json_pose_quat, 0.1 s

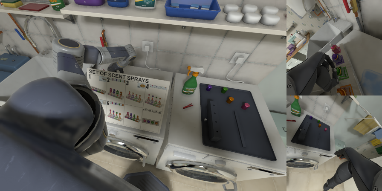R 345 -341 255, 0 0 -100, 100 0 0, 96, tips 15 -12 123, 21 106 124, 4 106 125, -13 107 122, -28 104 102. L 463 578 90, 0 0 -100, 38 -92 0, 4, tips 17 -32 106, 19 -58 108, 7 -45 63, -10 -43 56, -22 -42 51. Base. Head 39 52. Camera 91 48 675, 48 39 -79, 63 -78 0
{"right": {"position": [0.345, -0.341, 0.255], "rotation": [0.001, -0.707, -0.707, 0.001], "gripper": 0.096, "thumb": [0.015, -0.012, 0.123], "index": [0.021, 0.106, 0.124], "middle": [0.004, 0.106, 0.125], "ring": [-0.013, 0.107, 0.122], "little": [-0.028, 0.104, 0.102]}, "left": {"position": [0.463, 0.578, 0.090], "rotation": [0.000, -0.981, -0.194, -0.001], "gripper": 0.004, "thumb": [0.017, -0.032, 0.106], "index": [0.019, -0.058, 0.108], "middle": [0.007, -0.045, 0.063], "ring": [-0.010, -0.043, 0.056], "little": [-0.022, -0.042, 0.051]}, "base": [0.000, 0.000, 0.000], "head": [0.681, 0.906]}

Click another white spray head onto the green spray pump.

{"right": {"position": [0.344, -0.342, 0.255], "rotation": [0.002, -0.707, -0.707, 0.000]}, "left": {"position": [0.462, 0.577, 0.100], "rotation": [0.000, -0.981, -0.194, 0.000], "gripper": 0.010, "thumb": [0.017, -0.027, 0.106], "index": [0.018, -0.064, 0.108], "middle": [0.007, -0.045, 0.064], "ring": [-0.010, -0.043, 0.057], "little": [-0.021, -0.041, 0.051]}}
